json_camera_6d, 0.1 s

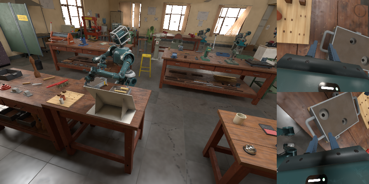R -484 -244 1633, -10 99 1, -62 -6 -78, 36. L -566 -100 1389, -56 57 60, 39 -46 80, 36. Base. Camera 788, 6 -85 -52
{"right": {"position": [-0.484, -0.244, 1.633], "rotation": [0.777, 0.089, -0.623, -0.621, -0.056, -0.782], "gripper": 0.036}, "left": {"position": [-0.566, -0.100, 1.389], "rotation": [-0.726, -0.687, -0.035, 0.393, -0.455, 0.799], "gripper": 0.036}, "base": [0.000, 0.000, 0.000]}

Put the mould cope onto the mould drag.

{"right": {"position": [-0.455, -0.240, 1.642], "rotation": [0.861, 0.089, -0.501, -0.502, -0.008, -0.865], "gripper": 0.036}, "left": {"position": [-0.589, -0.100, 1.397], "rotation": [-0.699, -0.715, 0.015, 0.462, -0.435, 0.772], "gripper": 0.036}, "base": [0.000, 0.000, 0.000]}
